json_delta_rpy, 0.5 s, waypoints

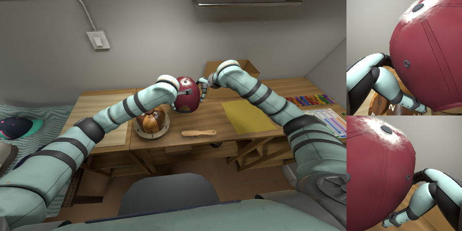R 519 -182 1018, -3 19 -98, 99 13 0, 81, tips 15 -9 103, 19 91 103, 3 90 105. L 486 -38 1010, 5 -20 -98, -96 -27 0, 81, tips 15 11 103, 18 -90 104, 3 -89 106. Base. Head -6 51. Camera 101 -10 1429, 58 -7 -81, -11 -99 1

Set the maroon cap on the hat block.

{"right": {"position": {"x": -8.9, "y": 71.4, "z": 9.0}, "rotation": {"roll": 0.2, "pitch": 0.0, "yaw": 0.5}, "thumb": {"thumb_x": 2.5, "thumb_y": 2.3, "thumb_z": -0.1}, "index": {"index_x": 2.0, "index_y": -1.2, "index_z": 1.1}, "middle": {"middle_x": 0.4, "middle_y": 0.2, "middle_z": -0.1}}, "left": {"position": {"x": -7.6, "y": 67.2, "z": 9.6}, "rotation": {"roll": 0.2, "pitch": 0.1, "yaw": -0.4}, "thumb": {"thumb_x": -0.4, "thumb_y": -0.5, "thumb_z": -0.2}, "index": {"index_x": 2.5, "index_y": 2.1, "index_z": 0.4}, "middle": {"middle_x": 0.0, "middle_y": -0.2, "middle_z": 0.0}}}
